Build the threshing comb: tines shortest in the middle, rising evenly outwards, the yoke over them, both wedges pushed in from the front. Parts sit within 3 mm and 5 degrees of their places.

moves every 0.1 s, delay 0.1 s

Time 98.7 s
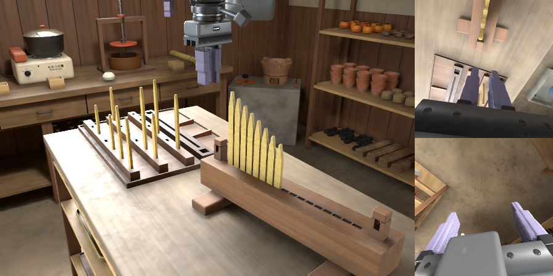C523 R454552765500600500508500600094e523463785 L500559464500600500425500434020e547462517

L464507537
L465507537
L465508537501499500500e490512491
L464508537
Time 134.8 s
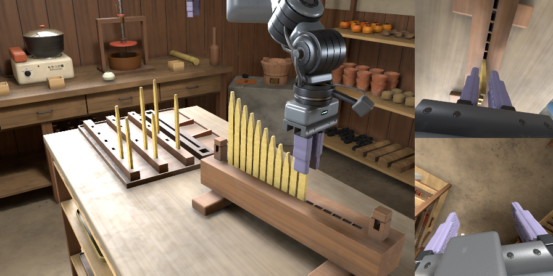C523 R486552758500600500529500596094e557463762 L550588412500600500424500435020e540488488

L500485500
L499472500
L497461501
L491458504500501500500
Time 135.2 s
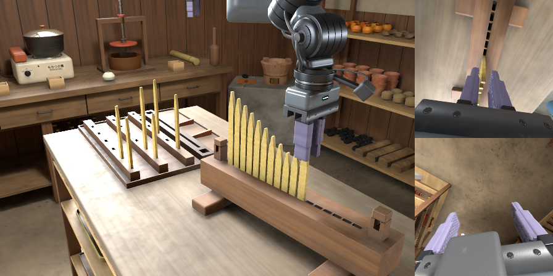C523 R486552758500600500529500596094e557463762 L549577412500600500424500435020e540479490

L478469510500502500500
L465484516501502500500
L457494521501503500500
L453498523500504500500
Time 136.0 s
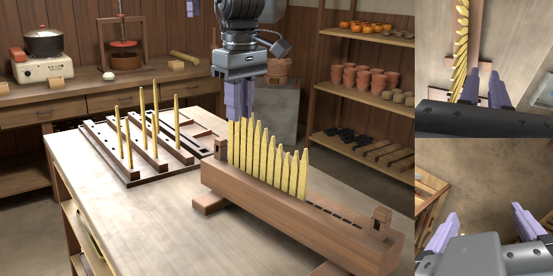C523 R486552758500600500529500596094e557463762 L514568430500600500418500442020e533460498

L455500529500504500500
L456500531500503500500
L457501533501503500500
L458501533501503500500
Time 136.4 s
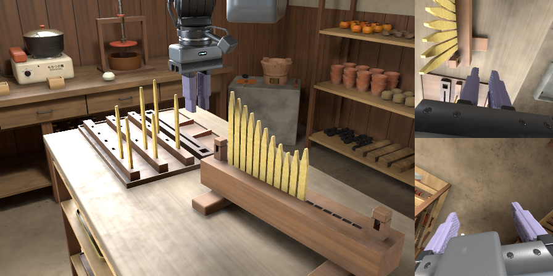C523 R486552758500600500529500596094e557463762 L491568446501600500415501447020e529456500

L459500535500504501500
L460500536500504501500
L461500537500503500500
L462501538501503500500
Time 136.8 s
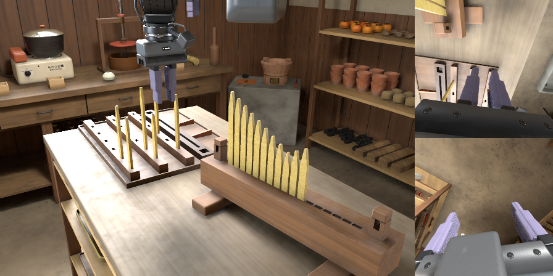C523 R486552758500600500529500596094e557463762 L475568459500600500413500451020e525454500

L463501540501504500500
L464500540500504500500e483500500
L465500541500503500500
L466500542500503500500
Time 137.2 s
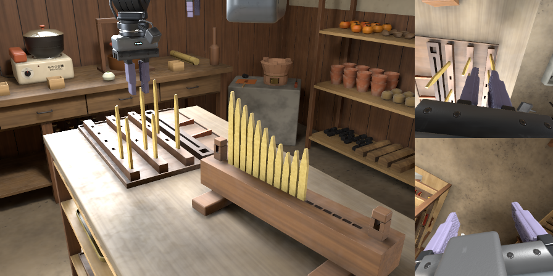C523 R486552758500600500529500596094e557463762 L459568477500600500410500456020e518455500

L467501543500504500500
L468501544501504500500
L470500545501503500500
L471500545500503500500
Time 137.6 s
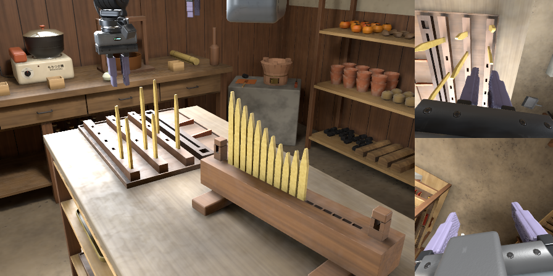C523 R486552757500600500529500596094e557463762 L443568499500600500408500462020e509459499

L471501545500504500500
L471500545501503500500e470512502
L474500540500503501500
L480500532
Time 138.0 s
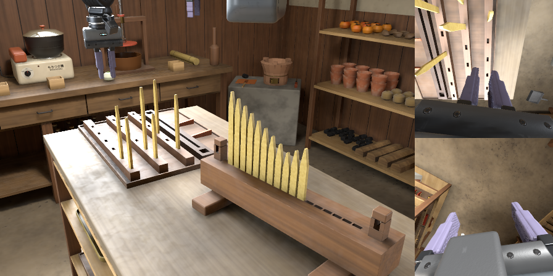C523 R486552758500600500529500596094e557463762 L431568518500600500406500466020e496464499

L489500519501501500500
hold
hold
hold
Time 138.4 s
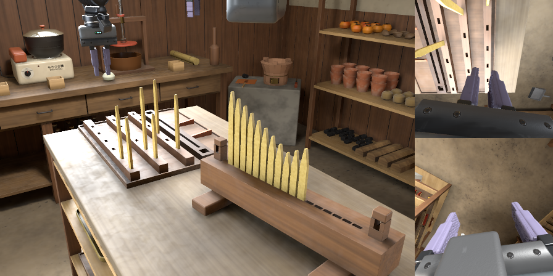C523 R486552758500600500529500596094e557463762 L429568521500600500406500467020e492465500

B499500501
B494502511
B486505528
B477508544
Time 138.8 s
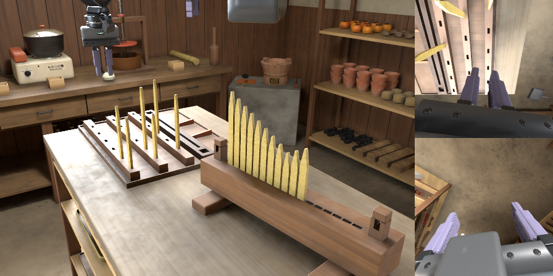C523 R483552753500600500525500597094e554463761 L436568515500600501407500463020e500465496

B471509553
B471509553
B477508544
B486505528
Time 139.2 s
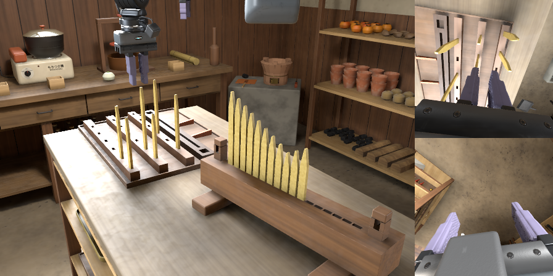C523 R474552733500600500509500600094e544463753 L467568489500600501415500448020e532465483

L498500501
hold
hold
hold
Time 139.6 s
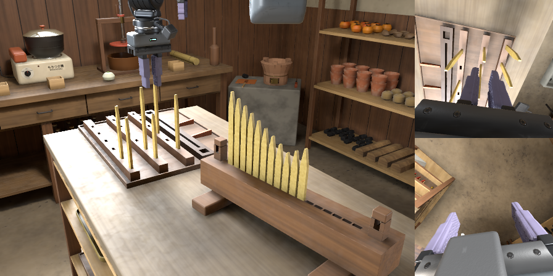C523 R474552732500600500508500600094e543463752 L468568489500600501415500448020e535465482

hold
L500509500
L501518500
L501526500
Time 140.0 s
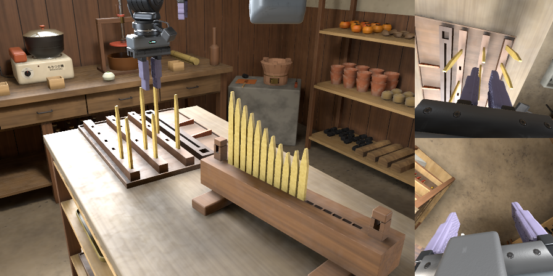C523 R474552732500600500508500600094e543463752 L468574489500600501415500448020e534468481

L501529500
L501525500
L500518500
L499509499
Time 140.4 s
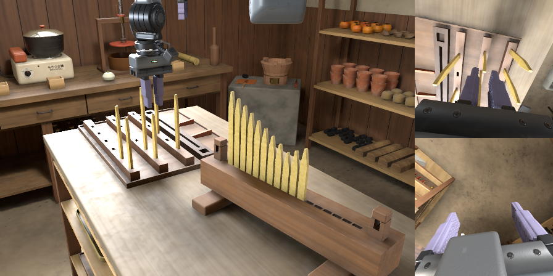C523 R474552732500600500508500600094e543463752 L468583489500600501415500448020e531474479

L500503500
L500501500
hold
hold
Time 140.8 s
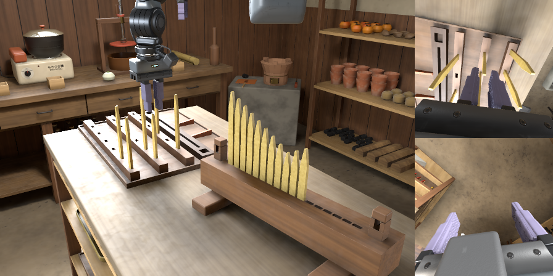C523 R474552732500600500508500600094e543463752 L468584489500600501415500448020e531475478

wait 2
L500514500499500500500
L499529500499501500493
L500531500
L500524500e493514498
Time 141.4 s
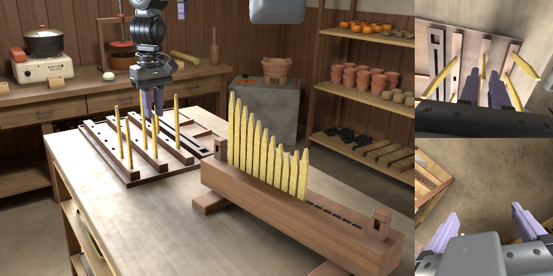C523 R474552733500600500508500600094e543463752 L468592489500600500414500448020e528482477

L499514500
hold
hold
L500499499500500500487
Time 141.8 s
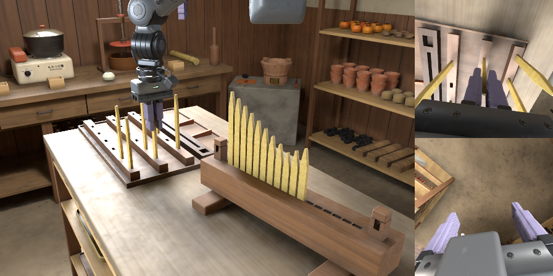C523 R474552732500600500508500600094e543463752 L468597489500600500414500448013e527484477

hold
L500500500
hold
L500498500
L500488500
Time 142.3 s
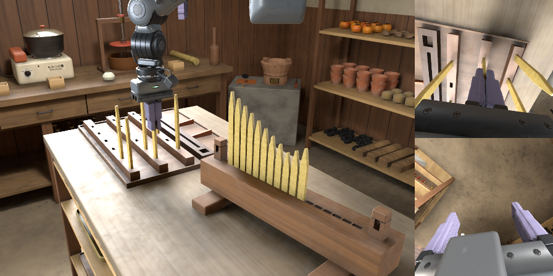C523 R474552732500600500508500600094e543463752 L468597489500600500414500448006e527483477

L500476500
L500462500
L502453498
L508457491500499500500
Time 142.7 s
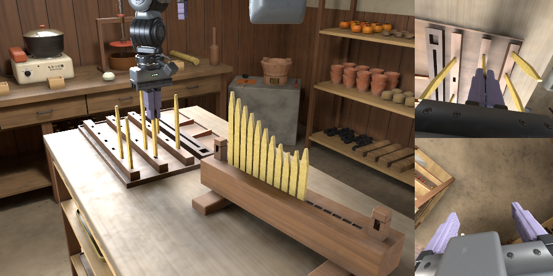C523 R474552732500600500508500600094e543463752 L468584489500600500414499448006e532473479

L516468482
L525481472500499499500e525477507
L531491463500498499500e525480507
L534496460500498500500e525484507
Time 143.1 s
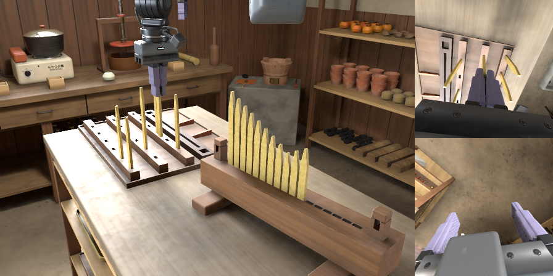C523 R474552732500600500508500600094e543463752 L479571477500600500416500446006e543463482

L535497459500498500500
L535498459
L534498459499498500500
L535497458499498500500
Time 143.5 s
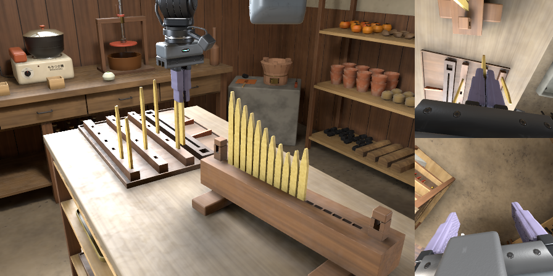C523 R474552732500600500508500600094e543464752 L494570459500600500417500444006e552458485

L535497458500498500500
L535498459500498500500
L535498460
L535497459499498500500
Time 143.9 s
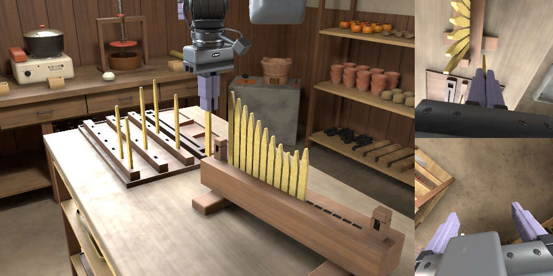C523 R474552732500600500508500600094e543464752 L510569440500600500419500442006e557457486

L534497459
L534498459500498500500
L535498459500498499500
L535497459500498499500
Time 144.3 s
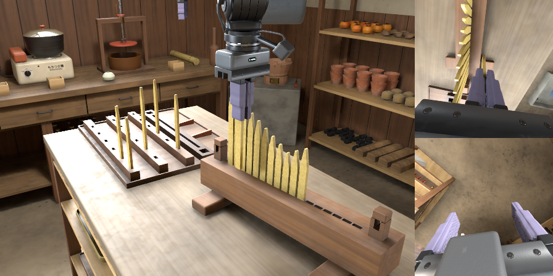C523 R474552732500600500508500600094e543464752 L526568422500600500420500439006e557460484

L535498460499498500500
L536498462499498500500
L537498468500498500500
L535501485500498500500
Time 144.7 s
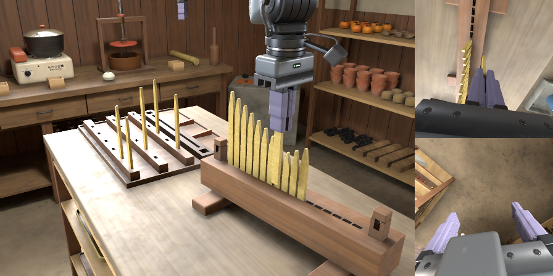C523 R474552732500600500508500600094e543463752 L540567407500600500422500437006e556467480

L531506502499498500500
L522514509
L512518509
L504513506
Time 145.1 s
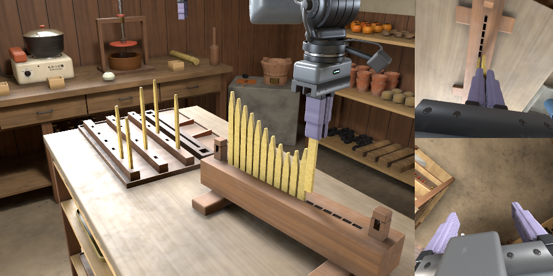C523 R474552732500600500508500600094e543463752 L552571407500600499423499436006e563468481

L501505502
L500501500
hold
hold
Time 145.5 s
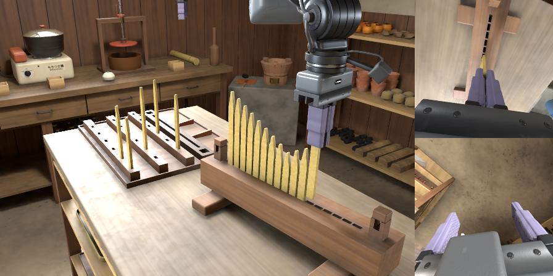C523 R474552732500600500508500600094e543463752 L553574408500600499423500436006e563468480

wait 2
L500504501
L500508501
L500510501
L500509500500499500500
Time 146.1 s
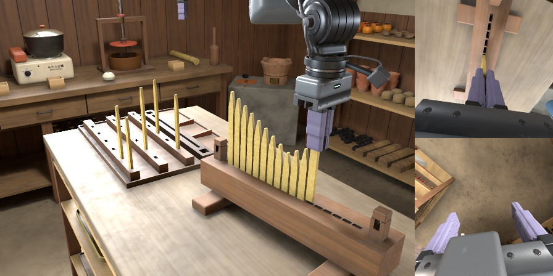C523 R474552732500600500508500600094e543463752 L553577409500600499423500436006e563470480

hold
L499502500
hold
L500500500
L500501500
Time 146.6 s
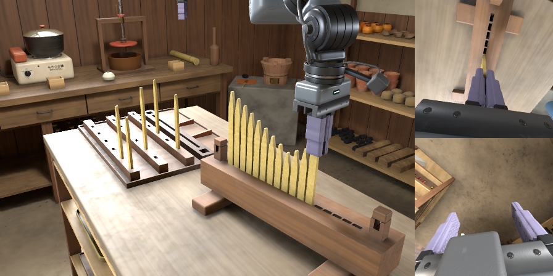C523 R474552732500600500508500600094e543463752 L553578409500600499424500435006e563471479

L500509500
L500516500
L500516500
L500512500500500500514
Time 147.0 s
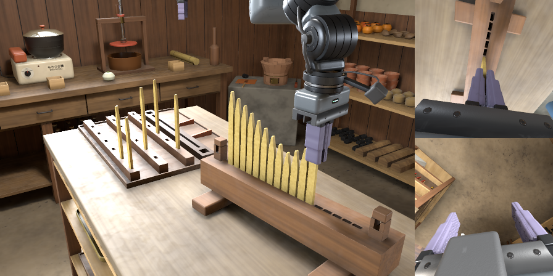C523 R474552732500600500508500600094e543463752 L553584409500600500424500435006e563474478

L500507500
hold
L500500500
hold
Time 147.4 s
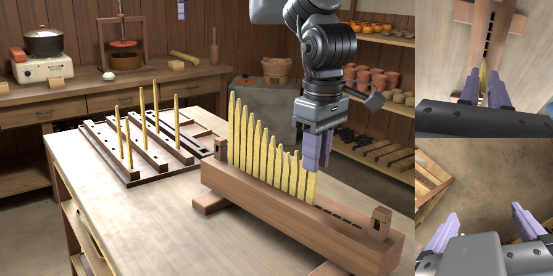C523 R474552732500600500508500600094e543463752 L553585409500600500424500435020e563475478

hold
L500498500
L500486500
L500473500
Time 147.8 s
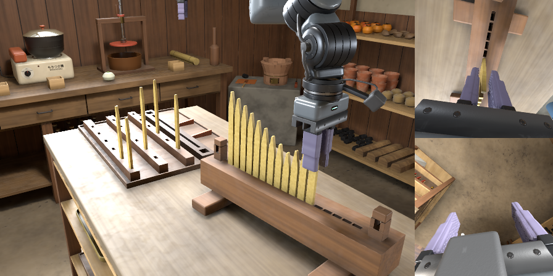C523 R474552733500600500508500600094e543463752 L553581409500600500424500435020e563474478

L498462501
L492459505500501500500
L481469512
L471483520501501500500
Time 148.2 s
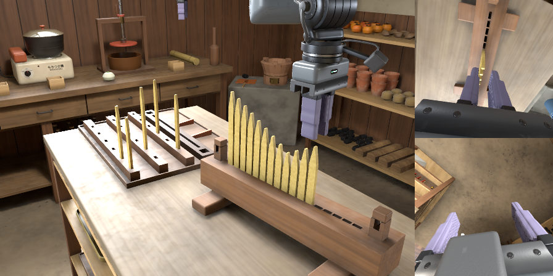C523 R474552732500600500508500600094e543463752 L549567411500600499423499436020e563463483

L463494526501502500500
L458499528500502500500
L456502529500502500500
L456502530501502500500
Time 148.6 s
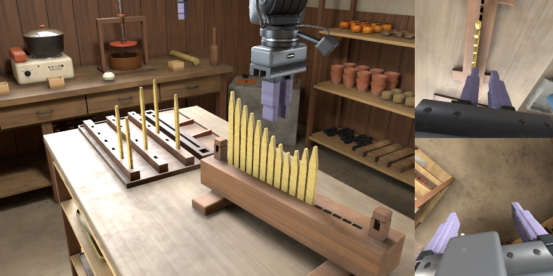C523 R474552732500600500508500600094e543463752 L528566425500600499421500438020e561458486

L456502529501502500500
L456503529500502500500e488497500
L456504530500502501500e486499499
L456505529501502501500e486503497
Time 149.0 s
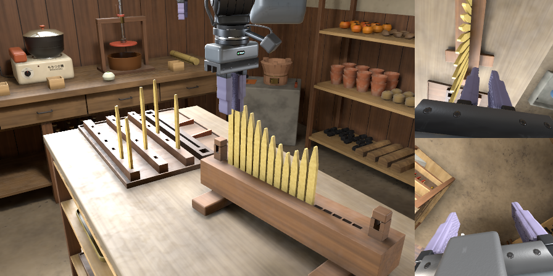C523 R474552732500600500508500600094e543463752 L508567438500600500419500441020e555457486

L457505529501502500500
L456505529500502500500
L456506529500502500500
L457505529500502500500
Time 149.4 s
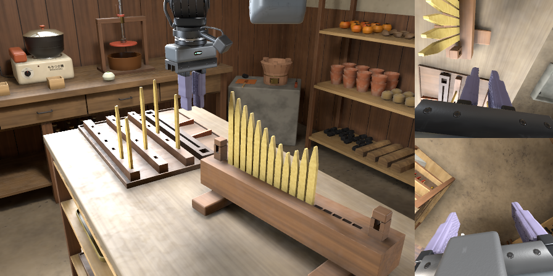C523 R474552732500600500508500600094e543463752 L491569449500600500418500443020e547460483

L457505529500502500500
L456505529500502500500
L456505530501502500500
L457506529501502501500e468512500
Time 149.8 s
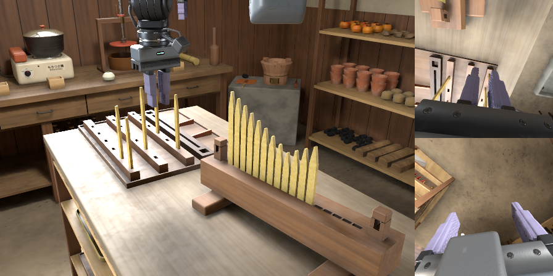C523 R474552732500600500508500600094e542463752 L471571462501600500416501446020e535467481

L459509528500502501500
L462512525
L473518518500501500500
L485520510
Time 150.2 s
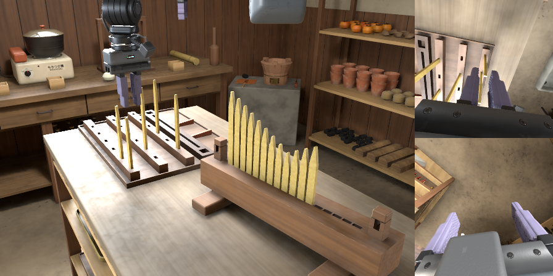C523 R474552732500600500508500600094e542463752 L455577472500600500415500447020e521471483

L494513504
L498505501
hold
hold
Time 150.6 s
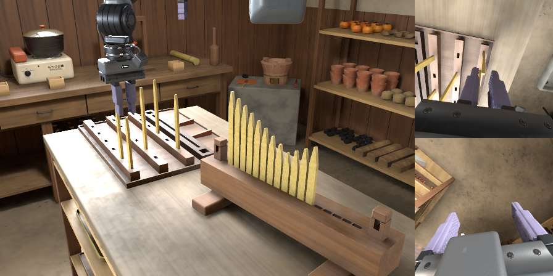C523 R474552732500600500508500600094e543463752 L454581473500600500415500447020e518473483

hold
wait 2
L501515500500501500500
L501530501500501500493
L501532501
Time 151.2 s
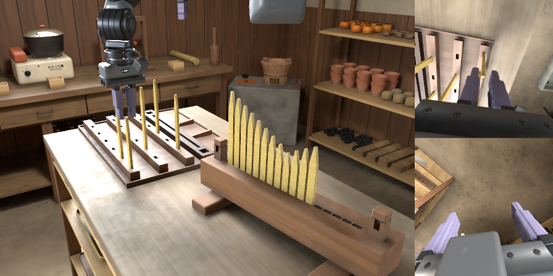C523 R474552732500600500508500600094e543463752 L454588474500600500414500448020e516476483

L500525500
L500514499
L500504500
hold
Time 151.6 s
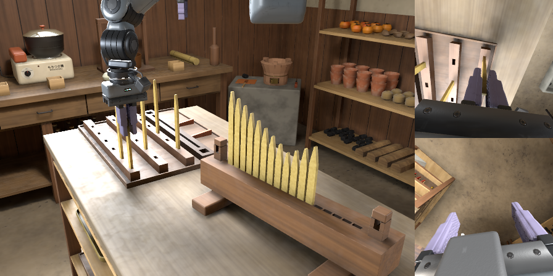C523 R474552732500600500508500600094e543463752 L454594474500600500414500448013e514480482

L500500500500500500487
hold
hold
hold
L500498500
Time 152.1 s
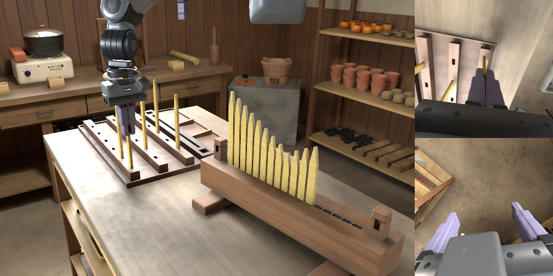C523 R474552732500600500508500600094e543463752 L454594474500600500414500448006e514480482

L500489500
L500478500
L500464500
L502455498500500500500
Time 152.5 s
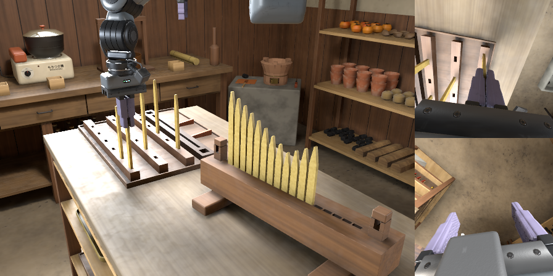C523 R474552732500600500508500600094e543463752 L454582474500600500414500448006e518475482

L507457493
L515466488500499500500e520482501
L526479479
L534490471500498499500
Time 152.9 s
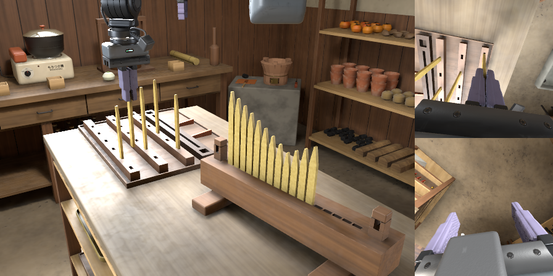C523 R474552732500600500508500600094e543463752 L461569468499600500415499447006e528468482

L538496468
L539498467500498500500
L540498466
L540498466500498500500
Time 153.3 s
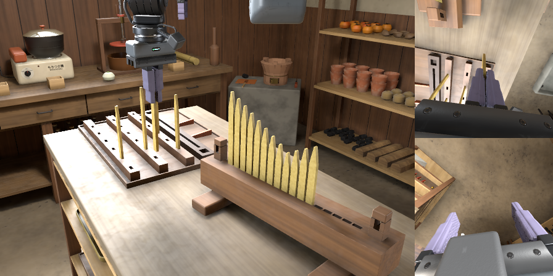C523 R474552732500600500508500600094e543463752 L481568452499600501417500445006e541466481

L539498467
L540498467499499499500
L540498466499498499500e513492504
L539498466500498500500e511494503
